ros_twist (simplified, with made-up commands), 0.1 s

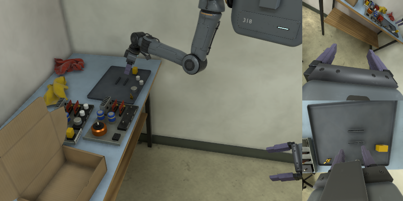R 139 -705 106, 19 -31 -93, -86 -51 -1, 54. L 380 209 155, 29 -80 -52, -83 -48 29, 94. Base. Camera 1125 301 921, -61 -52 -60, -63 78 -4

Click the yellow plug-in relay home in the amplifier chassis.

right_twist: {linear: {x: -0.215, y: -0.092, z: -0.017}, angular: {x: -0.10, y: 0.00, z: -0.24}}
right_gripper: {position: 0.054}
left_twist: {linear: {x: 0.000, y: 0.000, z: 0.000}, angular: {x: 0.00, y: 0.00, z: 0.00}}
left_gripper: {position: 0.094}
cmd_vel: {linear: {x: 0.000, y: 0.000}, angular: {z: 0.00}}
